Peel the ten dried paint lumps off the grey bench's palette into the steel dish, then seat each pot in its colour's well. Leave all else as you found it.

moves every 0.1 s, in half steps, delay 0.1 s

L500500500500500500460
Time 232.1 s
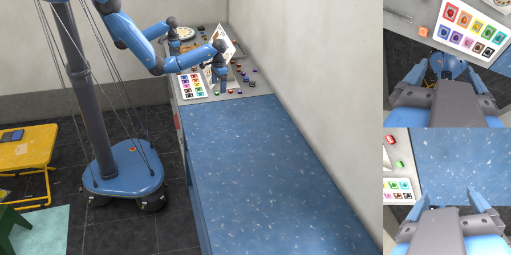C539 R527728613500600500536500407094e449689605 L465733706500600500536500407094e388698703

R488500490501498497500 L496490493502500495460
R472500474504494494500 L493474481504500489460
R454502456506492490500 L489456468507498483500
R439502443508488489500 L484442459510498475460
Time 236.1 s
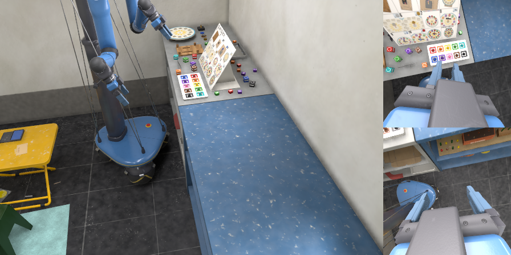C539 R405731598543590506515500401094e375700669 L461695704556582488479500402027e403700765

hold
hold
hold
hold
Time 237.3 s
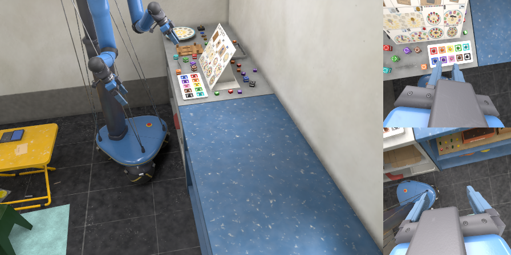C539 R404731598543590506514500401094e375700672 L472705704550587493487499401027e407699764

L544550503501490511500
L523540502501492506500
L509522500
L502506499
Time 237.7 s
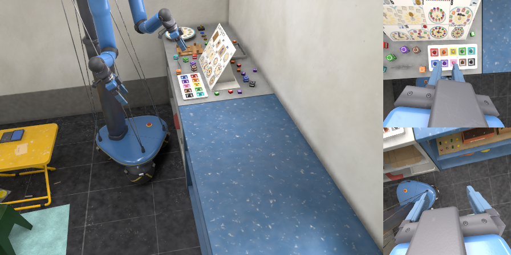C539 R404731598543590506514500401094e375700672 L481716705544590498495500400027e411699762

L500500500500500500500
hold
L500500500
R500506500 L500506500
R500516500e500516500 L498516501e500516500
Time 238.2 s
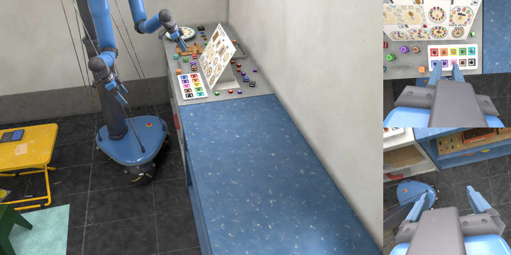C539 R404731598543590506514500401094e375700672 L481716705544590498495500400027e411699762

R500526500e500532500 L498526501e502530499
R500534500e500540500 L500534500e502538499
R500542500e500540500 L502542499e500540500
R500552500e499540503 L500552500e497542504
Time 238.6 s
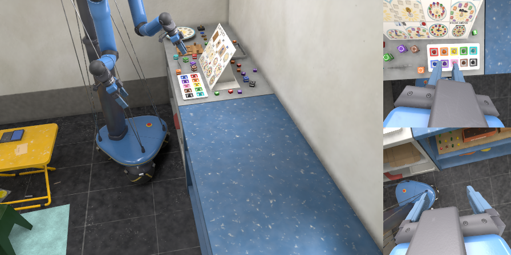C539 R404737598543590506514500401094e375706672 L481722705544590498495500400027e411704762

R500548500e499540503 L498548501e497540504
R500540500e500540500 L498540501e500540500
R500538500e500540500 L500538500e502540499
R500538500e500540500 L500538500e502540499
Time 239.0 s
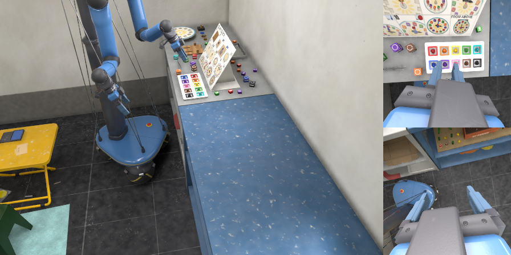C539 R404747598543590506514500401094e375715672 L481733705544590498495500400027e410714763

R500536500e500540500 L500538500e502540499
R500538500e500540500 L500538500e502540499
R500540500e500540500 L500540500e500540500
R498540501e500540500 L500540500e500540500
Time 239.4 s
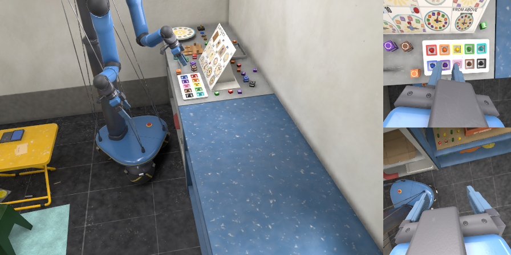C539 R404756598543590506514500401094e375724672 L481741705544590498495500400027e410723762

R498540501e500540500 L500540500e500540500
R500540500e500540500 L500538500e500540500
R500538500e500540500 L500538500e502540499
R500538500e500540500 L500538500e502540499
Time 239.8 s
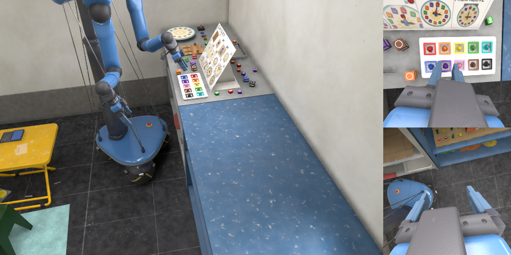C539 R404765598543590506514500401094e375733672 L481751705544590498495500400027e410732762

R500538500e500540500 L500540500e500540500
R500538500e500540500 L500538500e500540500
R500536500e500540500 L500536500e502540499
R500532500e501540497 L500530500e503540496
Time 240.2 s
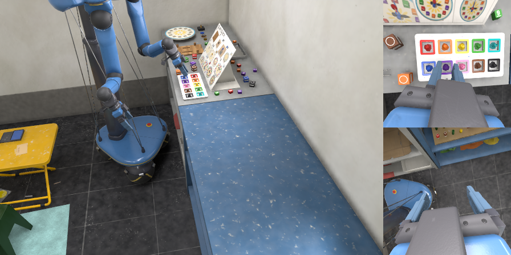C539 R404774598543590506514500401094e375742672 L481759705544590498495500400027e410741762

R500522500e500534496 L498522501e503534496
R500510500e501518497 L498512501e502518499
hold
L500500500
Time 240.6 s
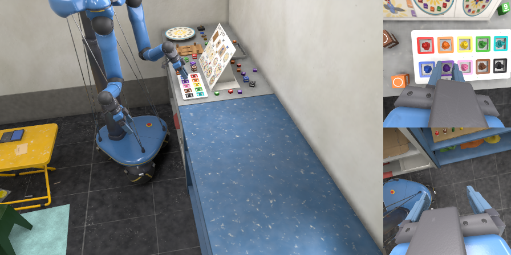C539 R404779598543590506514500401094e375749672 L481764705544590498495500400027e411748762

hold
hold
L499516498
L500530496
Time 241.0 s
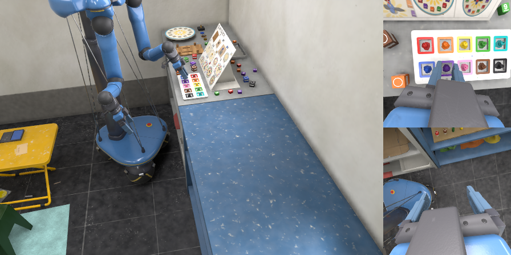C539 R404779598543590506514500401094e375749672 L481765705544590498495500400027e411747762

L499526498
L500516500500500500473
L500508500
L500504500
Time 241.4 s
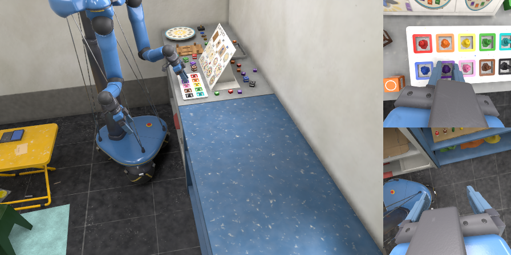C539 R404779598543590506514500401094e375749672 L481770704544590498495500400027e410748763

hold
hold
hold
L500500500
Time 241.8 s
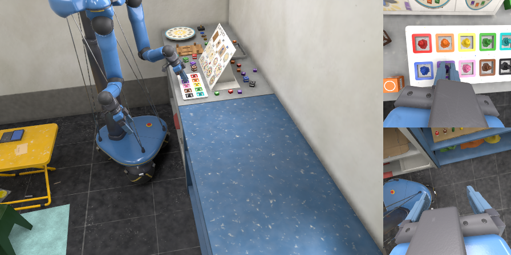C539 R404779598543590506514500401094e375749672 L481770704544590498495500400011e410748763

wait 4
L499500498
hold
hold
hold
L500482500
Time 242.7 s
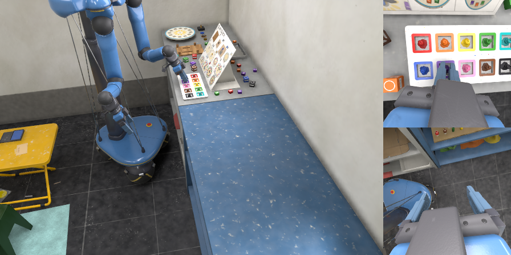C539 R404779598543590506514500401094e375749672 L481770704544590498495500400011e410748763

L501464506
L510454531
L519452557
L524462582
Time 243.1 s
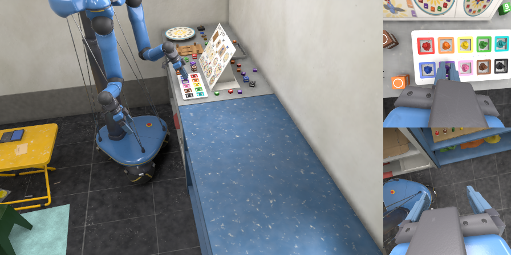C539 R404779598543590506514500401094e375749672 L482763707544590498495500400011e411747762

L529476595500500500500
L529482597
L529482597
L529480597
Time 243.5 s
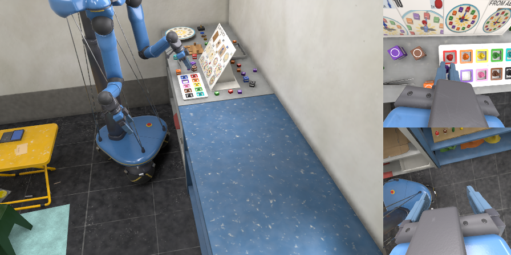C539 R404779599543590506514500401094e375749672 L488757726544590497494499400011e409748768

L529480597
L531480596
L531482596
L530482599
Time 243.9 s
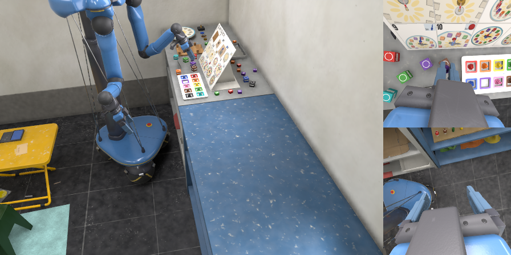C539 R404779598543590506514500401094e375749672 L494752748544590497494499400011e409748771

L530480599
L531480596
L531482596
L536484596
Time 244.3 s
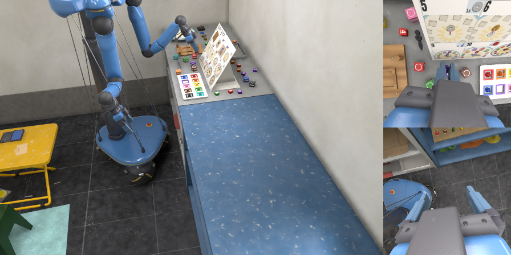C539 R404779598543590506514500401094e375749672 L501748770544590497494499400011e415748773

L542486591
L553492585
L564500580
L575508566
